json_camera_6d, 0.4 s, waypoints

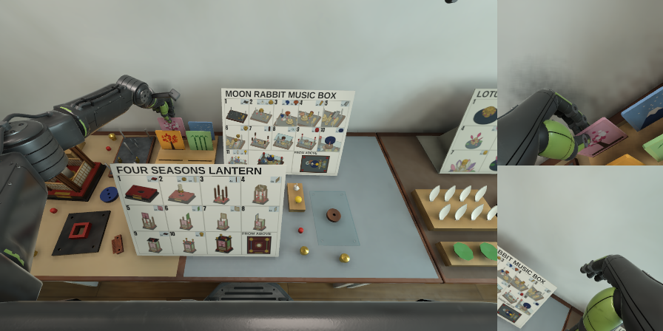R 290 -293 337, 0 58 82, 0 -82 58, 96, tips 15 -12 123, 21 106 124, 4 106 125, -13 107 122, -28 104 102. L -294 -175 795, 0 57 82, -2 82 -57, 0, tips 15 -40 124, 23 -54 125, 7 -54 125, -10 -40 60, -21 -39 54. Base. Head 0 55. Camera 681, 0 -57 -82
{"right": {"position": [0.290, -0.293, 0.337], "rotation": [-1.000, 0.001, 0.000, 0.000, -0.818, 0.575], "gripper": 0.096, "thumb": [0.015, -0.012, 0.123], "index": [0.021, 0.106, 0.124], "middle": [0.004, 0.106, 0.125], "ring": [-0.013, 0.107, 0.122], "little": [-0.028, 0.104, 0.102]}, "left": {"position": [-0.294, -0.175, 0.795], "rotation": [1.000, 0.016, -0.011, -0.020, 0.818, -0.574], "gripper": 0.000, "thumb": [0.015, -0.040, 0.124], "index": [0.023, -0.054, 0.125], "middle": [0.007, -0.054, 0.125], "ring": [-0.010, -0.040, 0.060], "little": [-0.021, -0.039, 0.054]}, "base": [0.000, 0.000, 0.000], "head": [0.001, 0.960]}

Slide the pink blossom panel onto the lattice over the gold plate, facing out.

{"right": {"position": [0.291, -0.293, 0.337], "rotation": [-1.000, 0.000, 0.000, 0.000, -0.818, 0.575], "gripper": 0.096, "thumb": [0.015, -0.012, 0.123], "index": [0.021, 0.106, 0.124], "middle": [0.004, 0.106, 0.125], "ring": [-0.013, 0.107, 0.122], "little": [-0.028, 0.104, 0.102]}, "left": {"position": [-0.295, -0.177, 0.790], "rotation": [1.000, 0.015, -0.011, -0.019, 0.818, -0.576], "gripper": 0.000, "thumb": [0.017, -0.053, 0.119], "index": [0.022, -0.047, 0.123], "middle": [0.006, -0.047, 0.121], "ring": [-0.010, -0.040, 0.058], "little": [-0.021, -0.040, 0.052]}, "base": [0.000, 0.000, 0.000], "head": [-0.002, 0.958]}
